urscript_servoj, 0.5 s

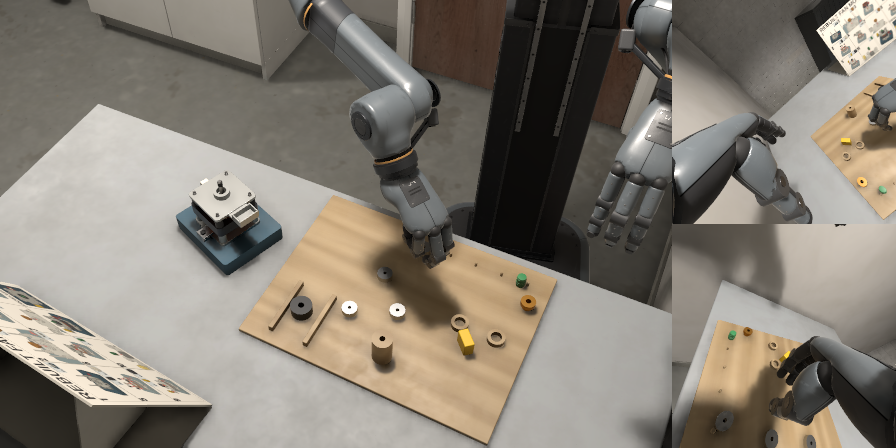R joints 7 60 -40 121 44 -46 9, 471 -181 108, -2 1 -100, 74 68 -1, 30, tips 17 24 124, 26 70 125, 6 70 125, -13 41 66. L joints 24 8 -24 123 10 -103 17, 522 61 316, 0 0 -100, -93 36 0, 96, tips 17 13 122, 29 -106 123, 6 -107 125, -18 -107 121. Torso joints 776. Base. Camera 1204 -129 1038, -62 -16 -77, -22 98 -3
servoj([0.1309, 1.0510, -0.6930, 2.1162, 0.7743, -0.8011, 0.1485]) # right
rq_move(176) # right
set_thumb([0.017, 0.024, 0.124]) # right
set_index([0.026, 0.070, 0.125]) # right
set_middle([0.006, 0.070, 0.125]) # right
set_ring([-0.013, 0.041, 0.066]) # right
servoj([0.4111, 0.1349, -0.4275, 2.1523, 0.1782, -1.7980, 0.3035]) # left
rq_move(0) # left
set_thumb([0.017, 0.013, 0.122]) # left
set_index([0.029, -0.106, 0.123]) # left
set_middle([0.006, -0.107, 0.125]) # left
set_ring([-0.018, -0.107, 0.121]) # left
set_torso([0.776])
set_base([0.000, 0.000, 0.0000])

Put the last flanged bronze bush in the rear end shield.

servoj([0.2947, 0.6845, -0.8849, 1.9421, 0.4916, -0.9346, 0.2784]) # right
set_index([0.025, 0.069, 0.125]) # right
set_ring([-0.013, 0.041, 0.067]) # right
servoj([0.4107, 0.1348, -0.4266, 2.1520, 0.1792, -1.7974, 0.3031]) # left
set_base([0.000, 0.000, -0.0002])
